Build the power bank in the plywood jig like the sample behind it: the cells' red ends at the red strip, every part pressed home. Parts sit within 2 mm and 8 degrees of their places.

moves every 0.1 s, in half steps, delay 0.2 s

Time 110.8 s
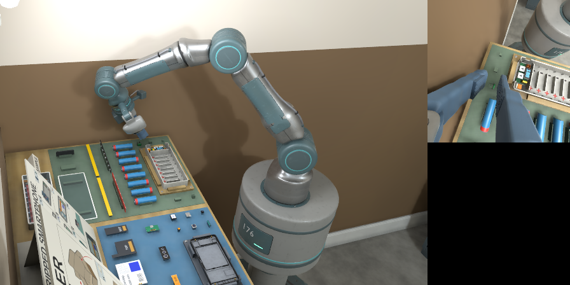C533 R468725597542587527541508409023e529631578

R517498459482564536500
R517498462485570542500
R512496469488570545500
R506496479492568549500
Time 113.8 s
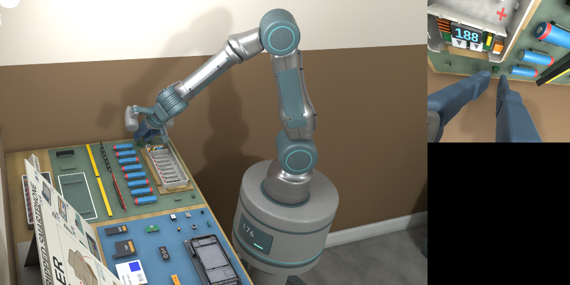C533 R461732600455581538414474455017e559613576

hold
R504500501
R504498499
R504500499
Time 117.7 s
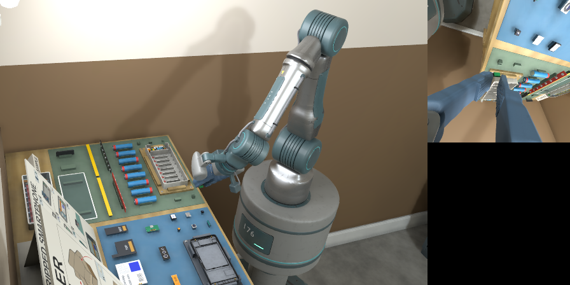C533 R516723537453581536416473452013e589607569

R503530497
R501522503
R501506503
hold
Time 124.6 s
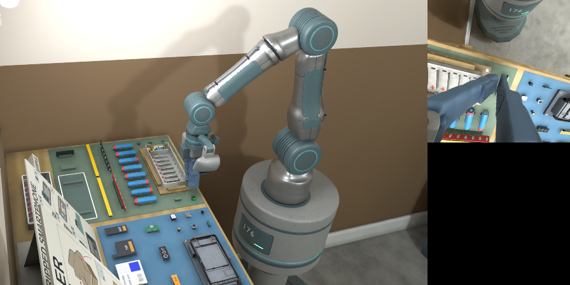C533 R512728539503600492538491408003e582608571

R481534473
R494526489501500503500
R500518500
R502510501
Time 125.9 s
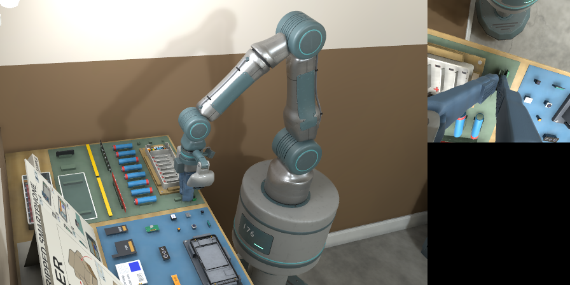C533 R509736533502600495538495408003e574609567

R505498498
hold
hold
R502496501
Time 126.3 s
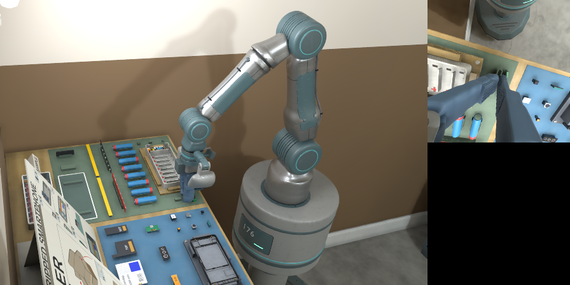C533 R510736533502600495538495408003e574609566

R501492503
R502482505
R507472509498500499500
R518468518496500498500
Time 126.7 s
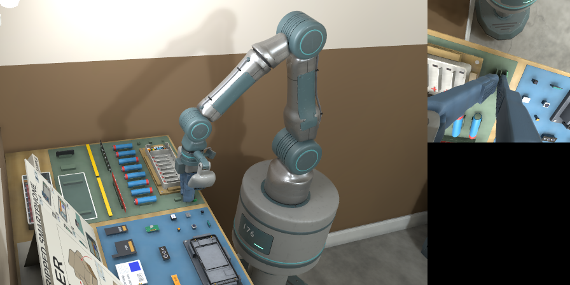C533 R510736533502600495538495408003e574609567

R530468527494500498500
R522480520
hold
hold
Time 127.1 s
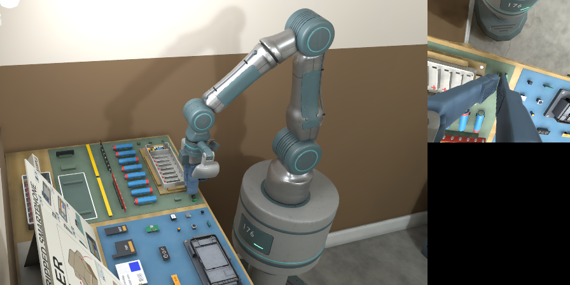C533 R514729537502600492538491408003e582608571

hold
hold
hold
hold
R507504488500484500510
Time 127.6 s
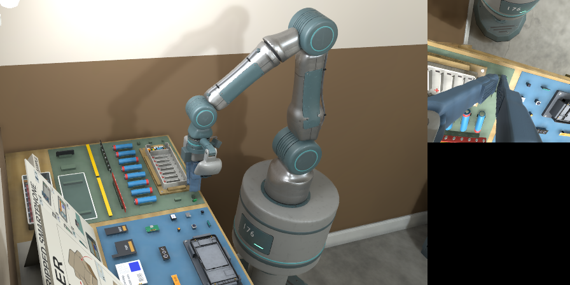C533 R514729537503600492538491408003e582608571

R511512474500470500500
R511520472500470500500
R512522479500476500500
R507516488498486499500
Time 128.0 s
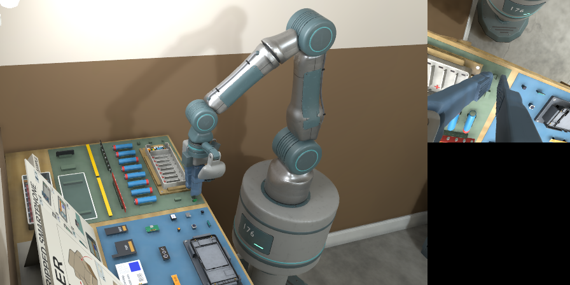C533 R515732533504600493552492415013e580608569

R504508498
R502504501
R502500501
R500498503
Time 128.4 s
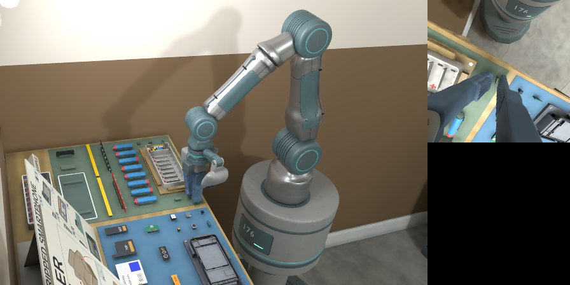C533 R516735531505600492558491419013e577609568

R499496504
R499496504
R499498504
R499498504
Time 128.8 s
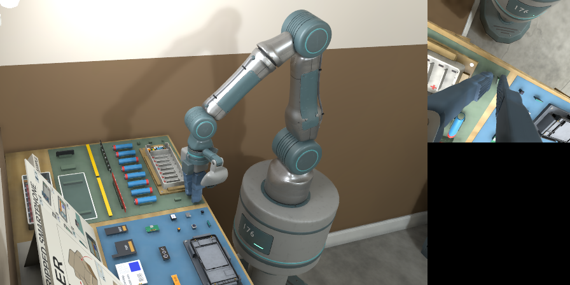C533 R515735532505600492557491419013e577609568

R499498504
hold
hold
R503498500
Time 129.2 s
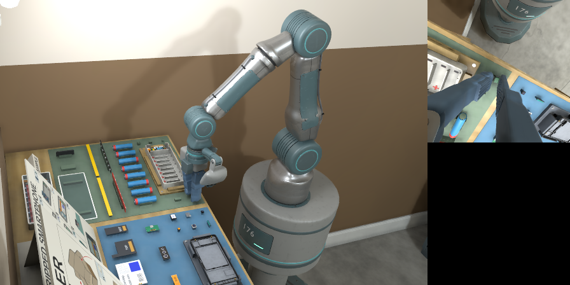C533 R515735533505600492557491419013e577609568

R504496498
R505496496
R506496495
hold
hold
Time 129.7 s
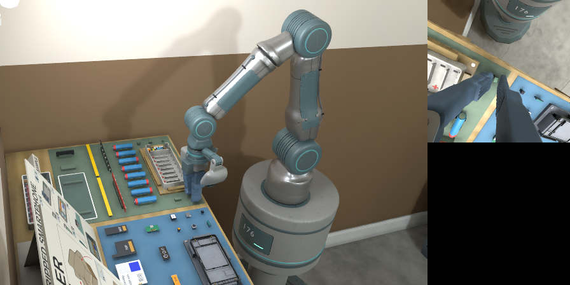C533 R515735532505600492557491419013e577609568

hold
hold
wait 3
R502498501500508500493
R502500501500516500500
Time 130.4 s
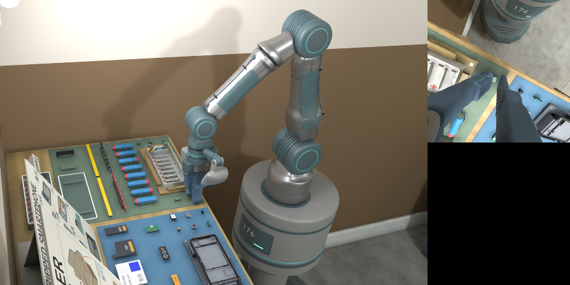C533 R516735532505600492557491419013e578608568

R502500504500520500500
R502500504500520500500
hold
R502500501502504501500
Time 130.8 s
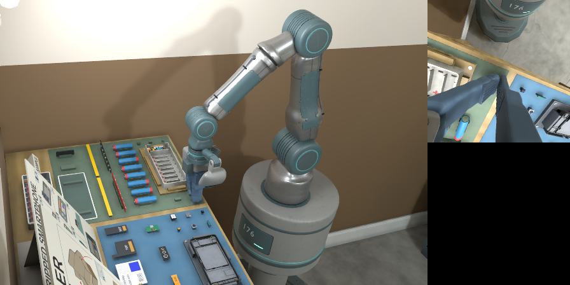C533 R516735532505600492548491413002e578608568

hold
R502502501499502502500
R500502500
R502502501500502500500
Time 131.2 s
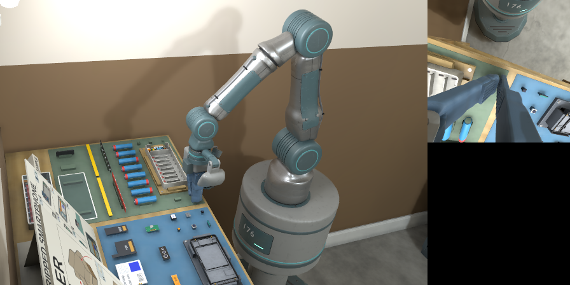C533 R516735532504600492544491411002e578608568

hold
hold
R501498503500502500500
R498498504500504500500
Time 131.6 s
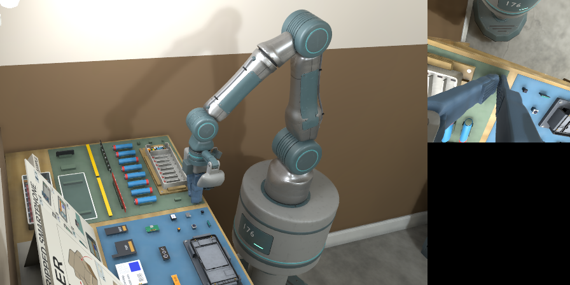C533 R516736532504600492543491410002e578609568

R498498504500506500500
R500498504
R500498504500504500500
R500498504500504500500
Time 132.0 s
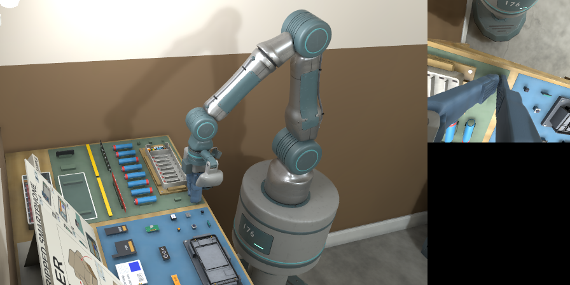C533 R515736533504600492540491409002e577609568

hold
R500498504499502502500
hold
R501496503500500500500
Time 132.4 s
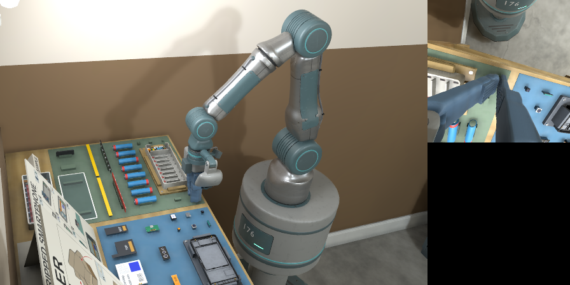C533 R515736533504600492538491408002e577609568

R501494503
R501494503
R500494504
R500494506
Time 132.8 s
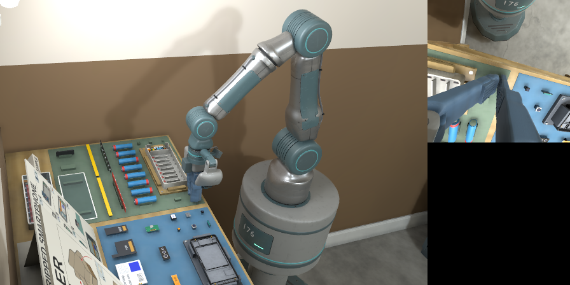C533 R515736533504600491538490408002e578608568

hold
R500496506
R499496508
hold
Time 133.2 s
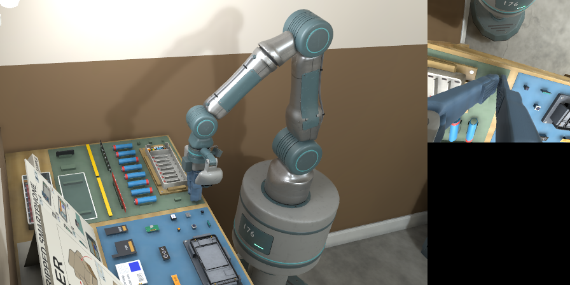C533 R515735533503600491538490408002e578608569

R499498508
R498500506
hold
hold
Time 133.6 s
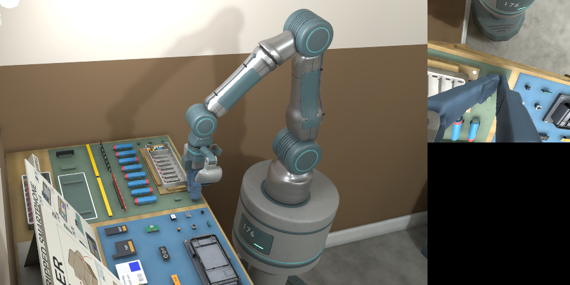C533 R515735534503600491538491408002e578608569

R502498501
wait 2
R502496501
R502490501
R503476499
R503464499
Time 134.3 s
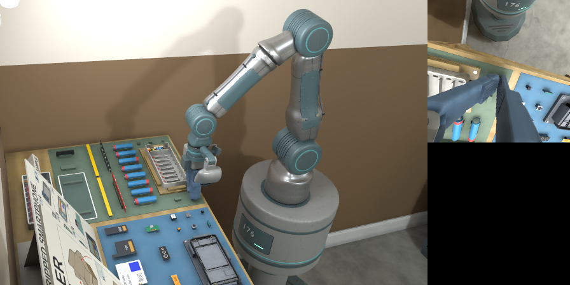C533 R514734534503600491538491408002e578608569

R504460500
R503462499501496498515
R502474496500480494500
R502488494502462486500
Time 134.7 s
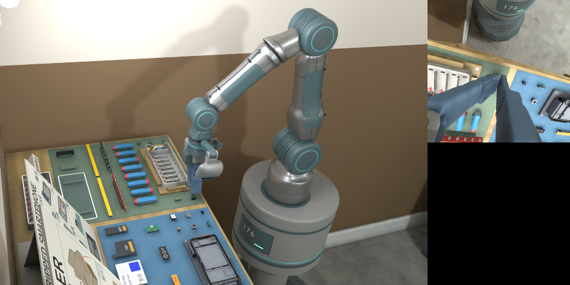C533 R515727534503600491538491408002e584607571

R502494492506444478500
R502494489508430475500
R503492490512424474500
R502492493516424476500
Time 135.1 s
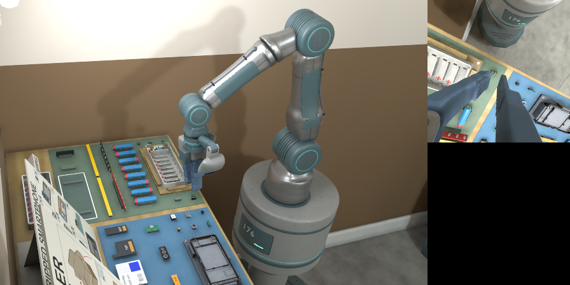C533 R515725533517599498565487425017e574609566

R500494493521424478500
R499494494524424481500
R496494493527424487500
R495494493527428491500
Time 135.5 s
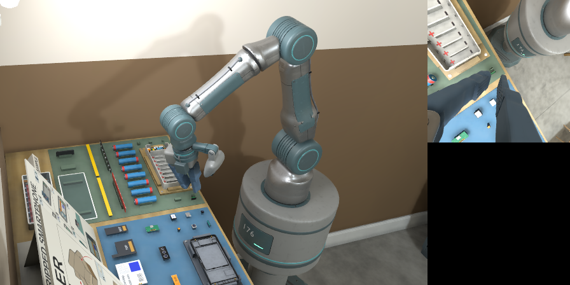C533 R514724531528593524593480470017e564613556

R496496494524440495500
R495496495518454498500
R497496497513468499500
R498498499508478501500
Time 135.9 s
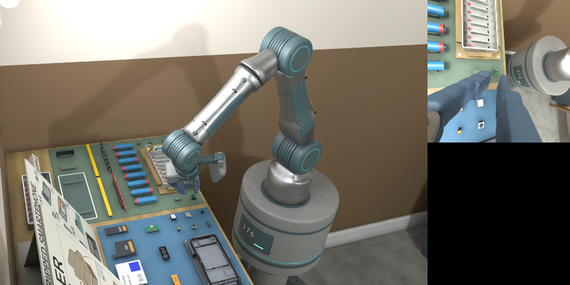C533 R513723529514584552596476513017e563616548

hold
R500498500
R500498500500500500500
hold
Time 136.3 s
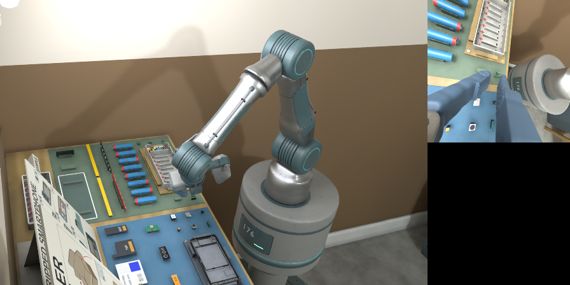C533 R512723529507581558593475525017e564616546

hold
hold
hold
R508512521
R514526542
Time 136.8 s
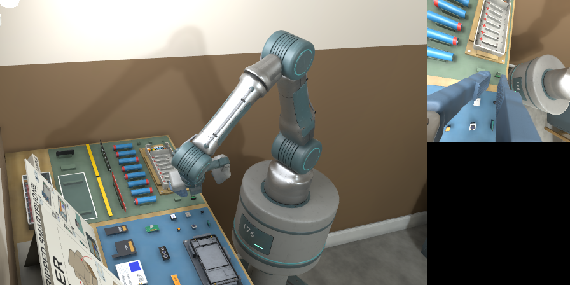C533 R512723529507581558593474525017e564616546

R518530548
R515530540
R511530525
R504528511
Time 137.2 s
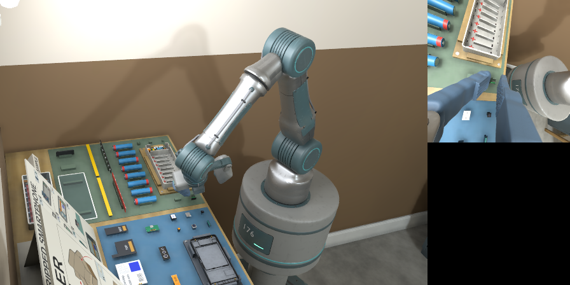C533 R515728536507581558593474525017e564615548

R501520503
R502512501
R500504500
hold
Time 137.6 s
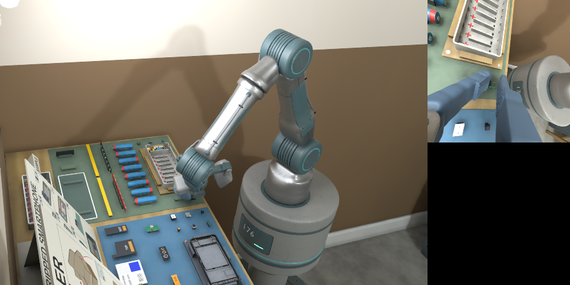C533 R516734538507581558593474525017e562616547

R498500499
R500502500
hold
R502500501500500500496
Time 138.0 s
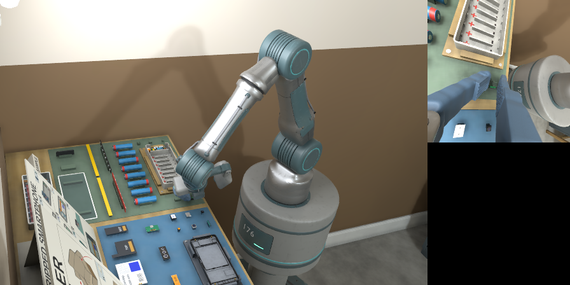C533 R515735538507581558593474525017e562616547

hold
R502500501500500500495
hold
hold
hold
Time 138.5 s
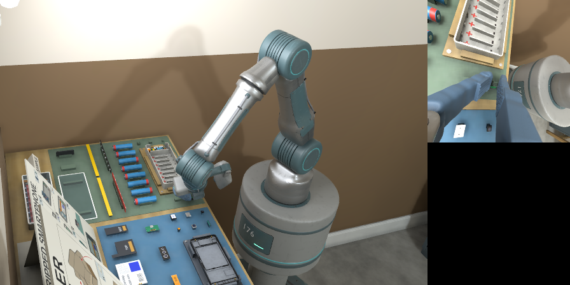C533 R515735538507581558593475525014e562617547

R502498501
R502492501
R502474501
R502456501
R504450502
R502454501500504500500
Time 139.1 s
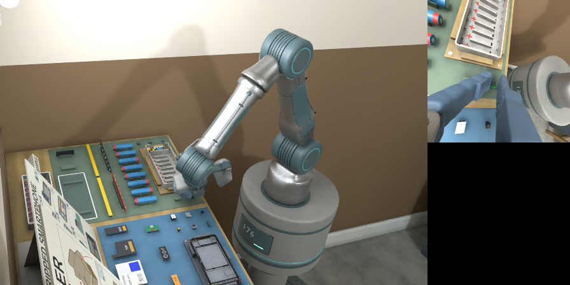C533 R515730538507581558593475525014e564615549

R496470500500520500500
R491486500500538500500
R485494501501558498500
R482494499501572498500
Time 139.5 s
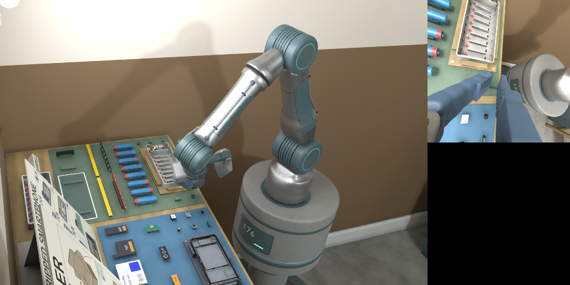C533 R514723538515582556596475511014e564615551

R478496499500578500500
R480496498500578500500
R479498495500576500500
R477500494500576500500
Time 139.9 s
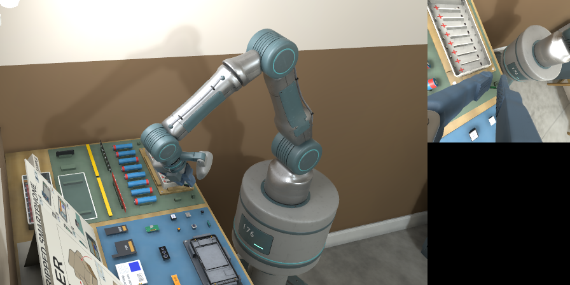C533 R510723537540581543590474465014e554618551

R477500493500576500500
R477500493500574500500
R480502496500562500500
R486502495499548502500
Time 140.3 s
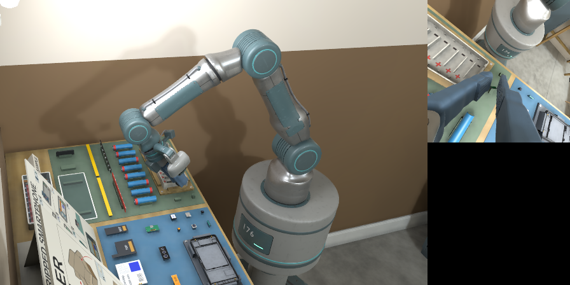C533 R505723536557581514556474421014e545622556

R491500496499534502500
R495498497499522502500
R498500499500510500500
R501502498
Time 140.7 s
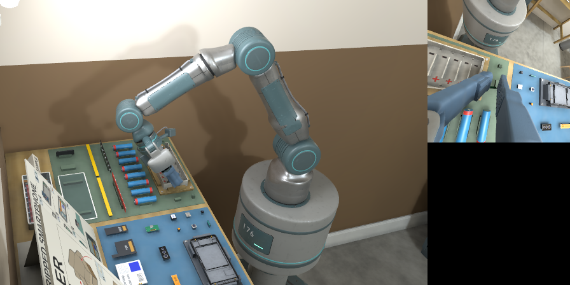C533 R501724535558581493526474407014e542622562

R503502499
R502498501499500502500
hold
hold
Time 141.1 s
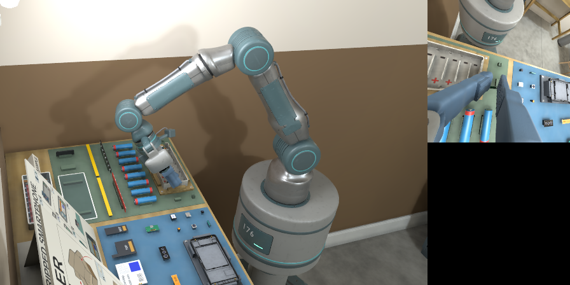C533 R501724535559581493525474407014e541623561

hold
R504498500
hold
R503498499
hold
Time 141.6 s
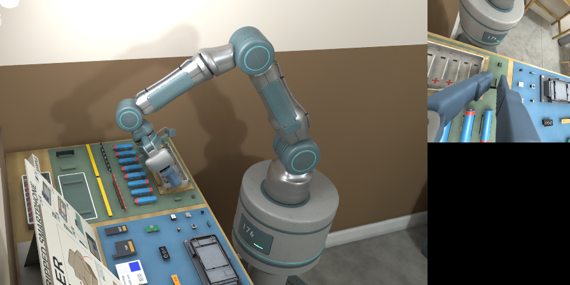C533 R501724535558581492525474407014e542623562

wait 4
R504498500
hold
hold
R503496499
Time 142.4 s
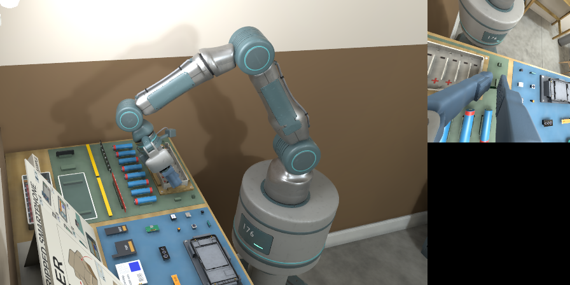C533 R501724535558581492525474407014e542622562

hold
R507500499
R525512487501502498500
R544526476501502494500
R539532480
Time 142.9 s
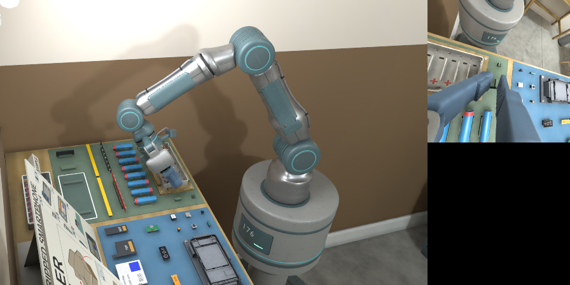C533 R502725534558581492524474407014e542622562

R522530490501502498500
R511518496
R504508500
hold
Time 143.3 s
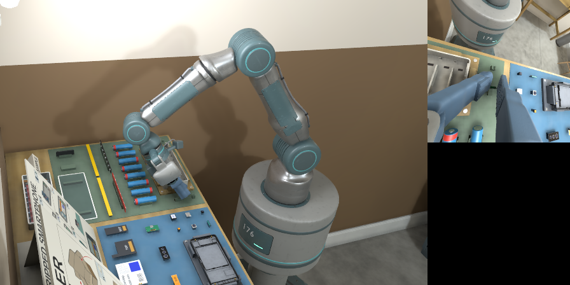C533 R508732531560579492522474406014e542623559

R502498501
hold
hold
R503498499500500500503
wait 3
R502492501
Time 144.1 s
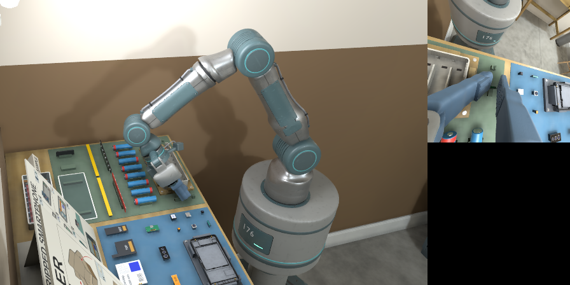C533 R508732531560579492522474406014e541623559

R502480501
R504472500
R504470500
R503472499
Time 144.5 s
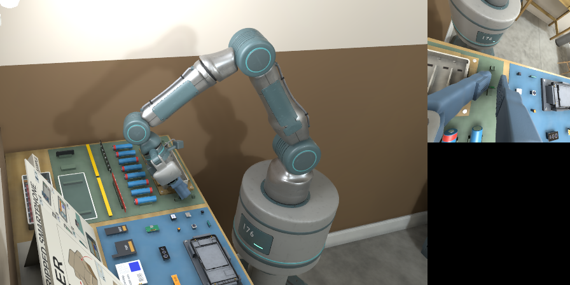C533 R508729531560579492522474406017e543622560

R502472501
R502476501500488500492
R499484502501468503500
R497494501502446505500
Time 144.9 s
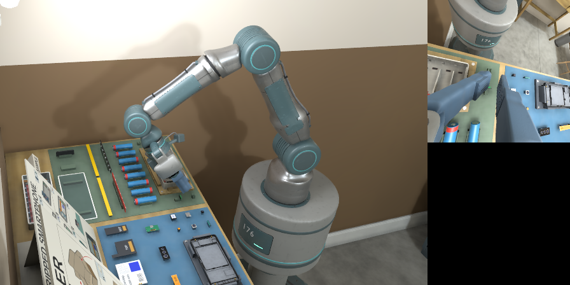C533 R508724531560579493523474406017e545621560

R497496501502430508500
R494494501501420508500
R492494503502416510500
R488498501500416510500
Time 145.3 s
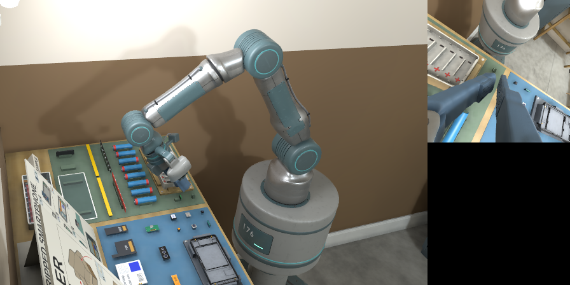C533 R507723531554582518561476425007e546621555

R490498499498416508500
R489500498497416508500
R487500497496416509500
R488502497496426508500
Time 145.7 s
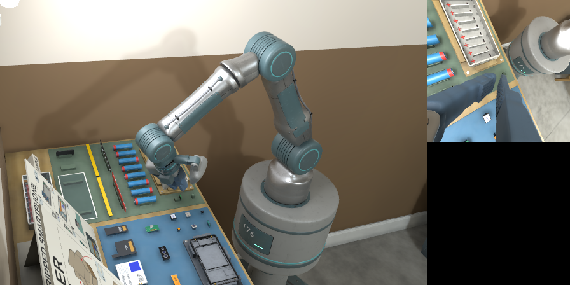C533 R504723531528585545595481477007e553620549

R490502497495440506500
R493500496495456503500
R496500499497470501500
R498502499499482502500
